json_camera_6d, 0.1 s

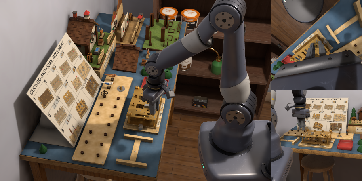R 74 76 1506, 0 76 66, -56 54 -62, 16. Camera 1160, 0 -76 -65
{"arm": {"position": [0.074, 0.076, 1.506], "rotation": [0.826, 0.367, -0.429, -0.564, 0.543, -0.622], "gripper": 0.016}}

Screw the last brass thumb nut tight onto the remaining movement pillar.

{"arm": {"position": [0.075, 0.079, 1.509], "rotation": [0.825, 0.367, -0.429, -0.564, 0.543, -0.622], "gripper": 0.000}}
